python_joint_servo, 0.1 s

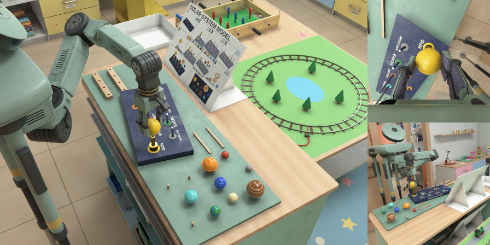R joints -43 110 66 131 59 94 -8, 501 -157 152, 0 0 -100, -100 -8 0, 54. Torso joints 579. Base. Camera -17 -914 1029, 48 55 -69, 75 -66 0
arm.servo_j([-0.746, 1.927, 1.149, 2.282, 1.028, 1.634, -0.142])
arm.gripper.move(0.054)
torso.move(0.579)
base.move(0.000, 0.000, 0.000)

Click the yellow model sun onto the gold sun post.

arm.servo_j([-0.748, 1.924, 1.154, 2.284, 1.033, 1.632, -0.140])
arm.gripper.move(0.045)
